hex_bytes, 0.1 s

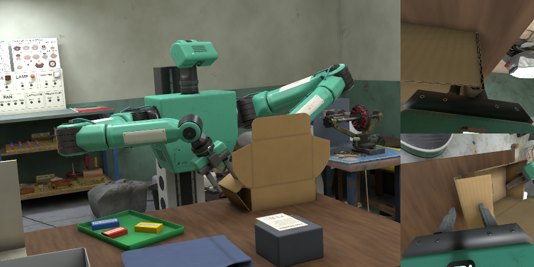R 57 385 1599, 48 86 17, 81 -51 29, 54. L 317 446 1679, 24 83 -50, 94 -7 33, 24. Base. Camera 472, -1 14 99, 100 6 0

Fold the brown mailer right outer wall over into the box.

80589287E800800800827800800800800800800C8A800800800
